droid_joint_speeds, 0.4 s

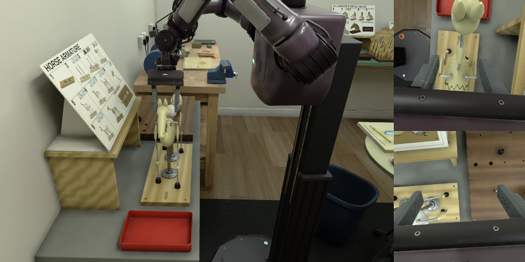R joints 112 71 -103 127 -80 -10 -31, 466 -282 298, 41 -2 -91, -6 -100 0, 110. L joints 134 -11 -128 96 -68 40 88, 432 30 293, 3 38 -92, 100 -7 0, 58. Torso joints 894. Base. Camera 390 921 705, -6 -87 -49, -100 6 2

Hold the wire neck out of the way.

[0.00, 0.01, 0.00, 0.00, 0.00, 0.00, -0.01, 0.00, -0.19, 0.16, -0.09, 0.11, 0.14, -0.26, 0.06, 0.73, 0.000, 0.000, 0.000, 0.000]
